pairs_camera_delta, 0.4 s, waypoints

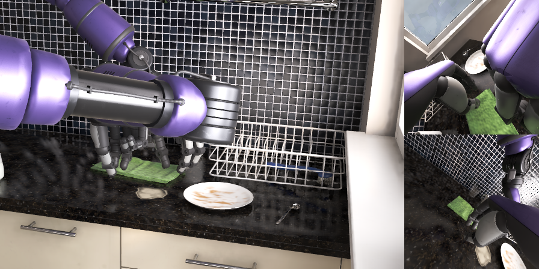R -258 91 1650, 2 90 43, 32 -41 85, 23, tips 26 57 218, 41 106 219, 11 106 219, -17 71 115, -37 69 105. L -86 89 1733, -3 96 27, -89 -15 43, 34, tips 26 -52 218, 41 -112 220, 11 -112 219, -17 -69 114, -37 -67 103. Camera 614, 4 -96 -27

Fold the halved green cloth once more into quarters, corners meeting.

R: position x=-1 y=+0 z=+0 grip=+1 thumb thumb_x=+0 thumb_y=+0 thumb_z=+0 index index_x=+0 index_y=+1 index_z=+0 middle middle_x=+0 middle_y=+0 middle_z=-1 ring ring_x=+0 ring_y=+0 ring_z=+0 little little_x=+0 little_y=+0 little_z=+0 | L: position x=-110 y=-32 z=+53 rotation rx=-0.1 ry=+0.1 rz=+0.0 grip=+25 thumb thumb_x=+0 thumb_y=+13 thumb_z=+0 index index_x=+0 index_y=-13 index_z=+0 middle middle_x=+0 middle_y=-13 middle_z=+0 ring ring_x=+0 ring_y=-1 ring_z=+1 little little_x=+0 little_y=+0 little_z=+0
